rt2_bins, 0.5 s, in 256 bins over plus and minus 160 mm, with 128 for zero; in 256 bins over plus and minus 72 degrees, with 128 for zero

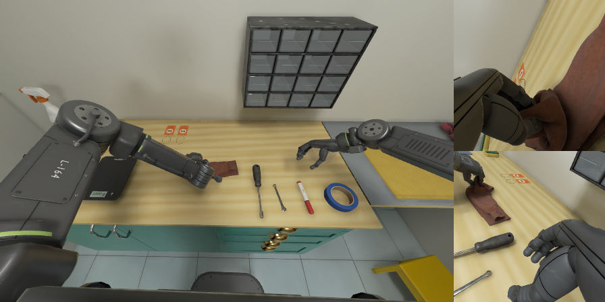R 492 -272 1041, -28 34 -90, 77 64 0, 40, tips 13 13 104, 18 66 106, 3 65 105, -11 66 102, -23 68 92. L 533 158 936, 18 42 -89, -97 -6 -23, 2, tips 12 -33 103, 18 -47 105, 4 -49 105, -12 -48 103, -26 -50 93. Base. Head 2 49. Camera 133 1 1501, 66 2 -75, 3 -100 0

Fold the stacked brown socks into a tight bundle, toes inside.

0 128 128 128 128 128 128 128 128 128 128 128 128 128 128 128 128 128 128 128 128 128 128 128 128 130 128 128 128 115 128 135 128 128 122 127 128 123 127 129 123 127 130 123 127 128 128 128 128 128
